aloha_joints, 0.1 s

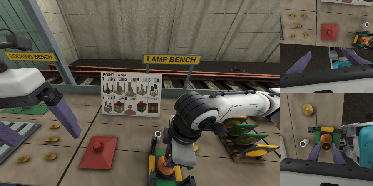R joints 81 44 -78 141 90 -99 -153, 271 -144 138, 0 0 -100, -94 34 0, 41. L joints 123 53 -86 123 124 -103 76, 310 199 316, 0 0 -100, 0 -100 0, 128. Torso joints 379. Base. Head -9 37. Camera 156 -13 542, 79 -12 -61, -15 -99 0
[2.138, 0.917, -1.494, 2.151, 2.161, -1.804, 1.318, 1.00, 1.412, 0.762, -1.354, 2.463, 1.578, -1.726, -2.677, 0.32, 0.379, 0.000, 0.000, 0.000, -0.151, 0.651]

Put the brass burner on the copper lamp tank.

[2.138, 0.917, -1.494, 2.151, 2.161, -1.804, 1.319, 1.00, 1.339, 0.772, -1.421, 2.463, 1.453, -1.689, -2.774, 0.24, 0.379, 0.000, 0.000, 0.000, -0.152, 0.651]
